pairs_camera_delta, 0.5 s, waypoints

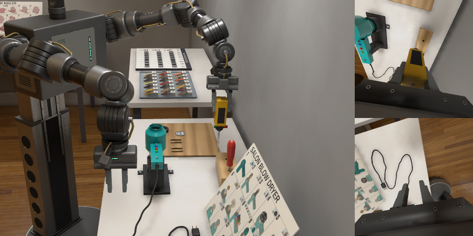R -165 190 1109, -3 90 43, -100 1 -7, 29. L 163 -35 1504, -2 98 20, 100 1 5, 42. Base. Camera 900, 2 -90 -43

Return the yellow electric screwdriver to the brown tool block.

R: position x=+0 y=+0 z=+0 | L: position x=+38 y=+23 z=+20 rotation rx=-0.2 ry=+1.2 rz=+0.2 grip=-10 | base forward=+0 left=+0 turn_left=+0.0
